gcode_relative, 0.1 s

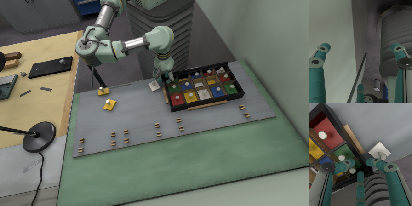R 387 -282 97, 1 0 -100, -100 2 -1, 30, tips 0 -23 146, 20 12 147, -20 12 146. L 263 158 353, -12 39 -91, 4 -92 -39, 142, tips 0 82 147, 71 -41 147, -71 -41 147. Base. Camera 779 -590 679, -46 26 -85, 63 77 -11

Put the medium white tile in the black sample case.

T1 G91 G1 X-11.0 Y-8.5 Z-3.3 A0.0 B0.1 C-2.0 S30.1
